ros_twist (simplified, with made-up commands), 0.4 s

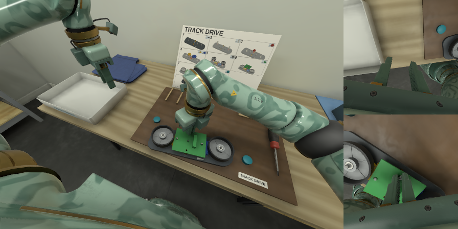R 402 44 65, 0 1 -100, 81 -58 0, 7. L 408 351 191, 0 0 -100, -39 -92 0, 35. Base. Camera 176 28 426, 59 23 -78, 36 -93 0

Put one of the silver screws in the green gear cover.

right_twist: {linear: {x: 0.002, y: 0.001, z: 0.000}, angular: {x: 0.01, y: -0.01, z: 1.35}}
right_gripper: {position: 0.007}
left_twist: {linear: {x: 0.000, y: 0.000, z: 0.000}, angular: {x: 0.00, y: 0.00, z: 0.00}}
left_gripper: {position: 0.035}
cmd_vel: {linear: {x: 0.000, y: 0.000}, angular: {z: 0.000}}
